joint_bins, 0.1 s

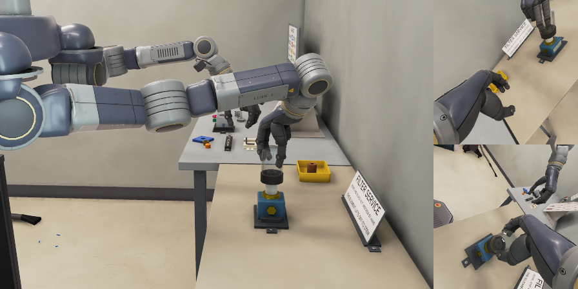R joints -36 85 63 30 -27 -106 -96, 547 109 154, 0 0 -100, -41 91 0, 42, tips 15 18 124, 24 75 125, 6 76 125, -10 43 56, -22 42 51. L joints 83 90 -82 90 102 -63 -19, 489 391 172, 0 0 -100, -91 42 0, 40, tips 15 -19 124, 24 -75 125, 6 -74 125, -10 -41 65, -22 -39 59. Torso joints 579. Base. Camera 401 -905 491, 2 96 -28, 100 -2 -1

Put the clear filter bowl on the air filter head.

130 126 129 124 130 129 125 71 128 128 128 128 128 128 128 128 128 128 128 128 128 128 128 128 128 128 128 128 128 128 107 128 128 128 128 128 128 128 128 128 128 128 128 128 128 128 128 128 128 128
